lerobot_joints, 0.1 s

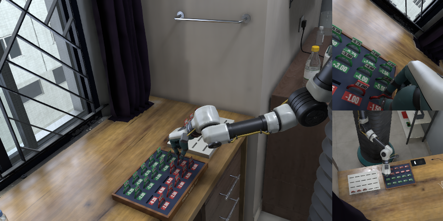R joints 10 14 72 -19 -55 55, 485 -417 807, 5 -4 -100, 68 -73 6, 0, tips 15 37 125, 17 51 125, 6 44 67, -10 42 59, -21 40 53. Torso joints 447. Base. Camera 620 498 1531, -10 -86 -50, -98 16 -9
{"j1.pos": 10.4, "j2.pos": 13.6, "j3.pos": 72.3, "j4.pos": -19.1, "j5.pos": -55.5, "j6.pos": 55.3, "grip.pos": 0, "thumb_x.pos": 15.1, "thumb_y.pos": 37.2, "thumb_z.pos": 124.6, "index_x.pos": 16.6, "index_y.pos": 51.0, "index_z.pos": 125.5, "middle_x.pos": 6.4, "middle_y.pos": 44.5, "middle_z.pos": 66.6, "ring_x.pos": -9.9, "ring_y.pos": 41.5, "ring_z.pos": 58.8, "little_x.pos": -21.5, "little_y.pos": 40.3, "little_z.pos": 53.5, "t1.pos": 447.2, "forward.pos": 0.0, "left.pos": 0.0, "turn_left.pos": 0.0}

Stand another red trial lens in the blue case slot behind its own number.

{"j1.pos": 10.7, "j2.pos": 13.5, "j3.pos": 71.4, "j4.pos": -19.0, "j5.pos": -55.1, "j6.pos": 55.3, "grip.pos": 0, "thumb_x.pos": 16.0, "thumb_y.pos": 45.0, "thumb_z.pos": 122.2, "index_x.pos": 17.5, "index_y.pos": 47.0, "index_z.pos": 124.0, "middle_x.pos": 6.4, "middle_y.pos": 44.0, "middle_z.pos": 66.8, "ring_x.pos": -10.0, "ring_y.pos": 41.7, "ring_z.pos": 58.5, "little_x.pos": -21.0, "little_y.pos": 40.3, "little_z.pos": 53.5, "t1.pos": 447.3, "forward.pos": 0.1, "left.pos": 0.2, "turn_left.pos": 0.0}
